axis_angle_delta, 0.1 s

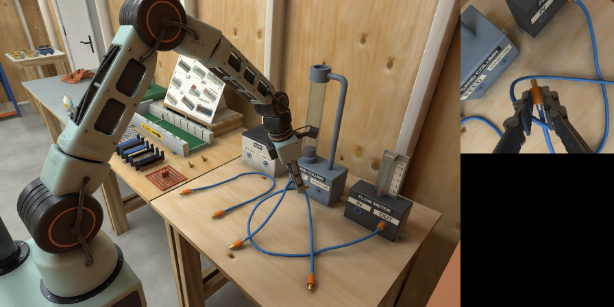R 621 -84 136, 30 -19 -94, -56 -83 -1, 17. Base. Camera -15 -490 670, 58 64 -50, 74 -67 -2

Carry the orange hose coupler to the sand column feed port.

position: 1.0 3.0 -1.5; rotation: 0.00 0.00 1.00 9.0; gripper: 0.0
base: 0.0 0.0 0.0
